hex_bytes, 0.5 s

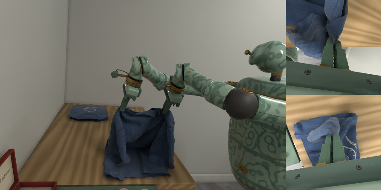R -62 250 937, -28 94 20, -18 -26 95, 3. L 127 250 970, -22 89 40, -16 -44 89, 4. Base. Camera 1319, 2 19 98, 99 -11 0

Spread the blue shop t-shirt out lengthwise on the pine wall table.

7FE75C7D7800800800FAF7FA7717B9800800800FD680D78E7F1
